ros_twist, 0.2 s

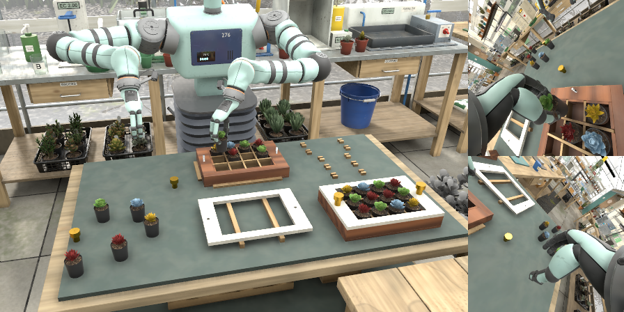R 498 -301 174, 0 0 -100, 100 -1 0, 51, tips 13 8 104, 18 71 105, 3 71 105. L 510 -66 130, 1 0 -100, -71 71 0, 32, tips 13 -15 105, 17 -60 105, 3 -59 105. Base. Camera 1616 -262 699, -85 18 -49, 21 98 0

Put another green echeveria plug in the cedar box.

right_twist: {linear: {x: 0.000, y: 0.000, z: 0.000}, angular: {x: 0.00, y: 0.00, z: 0.00}}
right_gripper: {position: 0.051}
right_thumb: {thumb_x: 0.000, thumb_y: 0.000, thumb_z: 0.000}
right_index: {index_x: 0.000, index_y: 0.000, index_z: 0.000}
right_middle: {middle_x: 0.000, middle_y: 0.000, middle_z: 0.000}
left_twist: {linear: {x: -0.042, y: -0.022, z: -0.101}, angular: {x: 0.00, y: 0.00, z: 0.00}}
left_gripper: {position: 0.017}
left_thumb: {thumb_x: 0.000, thumb_y: 0.000, thumb_z: 0.000}
left_index: {index_x: 0.000, index_y: 0.000, index_z: 0.000}
left_middle: {middle_x: 0.000, middle_y: 0.000, middle_z: 0.000}
cmd_vel: {linear: {x: 0.000, y: 0.000}, angular: {z: 0.00}}
